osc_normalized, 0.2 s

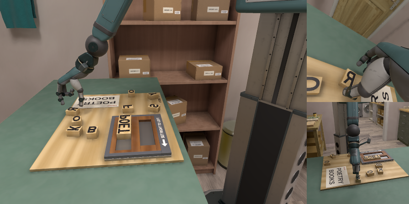R 593 -418 60, 6 7 -100, 69 -73 -1, 40, tips 15 9 125, 15 84 126, 6 44 74. Base. Camera 734 325 359, -52 -76 -39, -82 57 0

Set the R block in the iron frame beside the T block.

[0.000, -0.009, -0.004, -0.002, -0.020, -0.023, 0.17, 0.000, 0.000, 0.000, 0.000, 0.000, 0.000, 0.000, 0.000, 0.000, 0.000, 0.000, 0.000]
